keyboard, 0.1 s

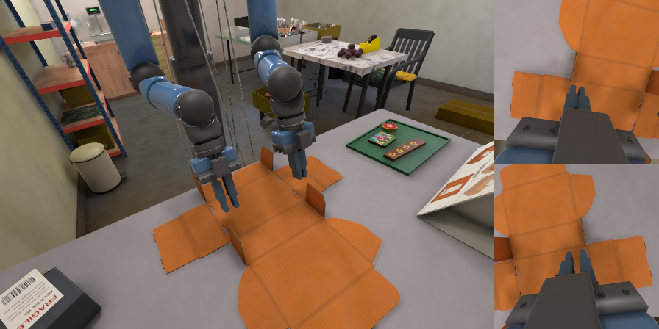R -75 394 366, 22 90 -38, -88 1 -48, 15. L 100 395 458, 15 95 -26, -86 0 -52, 5. Base. Camera 495, -5 61 79, 100 9 0

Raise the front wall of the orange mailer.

R> a13 w18 k2 l1 z11 L> a3 f13 w11 i1 j1 z34
